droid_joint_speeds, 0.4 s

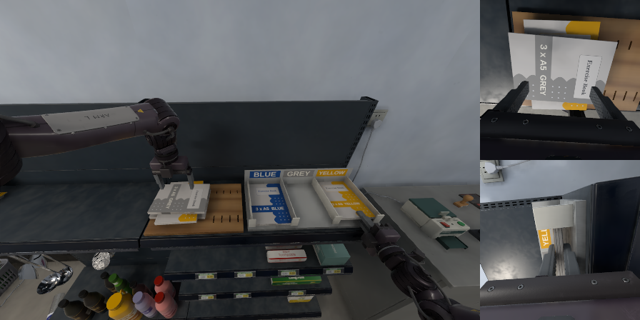R joints -5 89 -58 103 60 -7 -12, 493 -471 1074, 100 -1 -7, -7 0 -100, 11. L joints 119 26 -125 74 -77 30 -48, 585 211 1171, 1 0 -100, -4 -100 0, 100. Torso joints 867. Base. Camera 143 -6 1595, 81 -3 -58, -4 -100 0

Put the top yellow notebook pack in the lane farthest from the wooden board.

[0.00, 0.00, 0.00, -0.01, -0.01, 0.00, 0.00, 0.76, 0.00, -0.01, 0.00, -0.01, 0.00, 0.00, 0.00, 0.09, 0.000, 0.000, 0.000, 0.000]
